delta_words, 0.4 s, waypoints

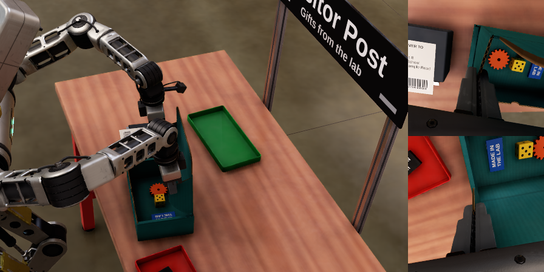R -12 1242 1133, 14 99 4, -25 0 97, 2. L -59 1241 1358, 14 99 3, 16 1 -99, 2. Base. Camera 2239, 4 68 73, 100 -6 0

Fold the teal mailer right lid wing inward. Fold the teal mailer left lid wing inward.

R left 38 down 27 near 4 tipaway 5 cw 5 tipright 18 close 2 L left 35 down 27 near 12 tipaway 3 ccw 5 tipright 20 close 2
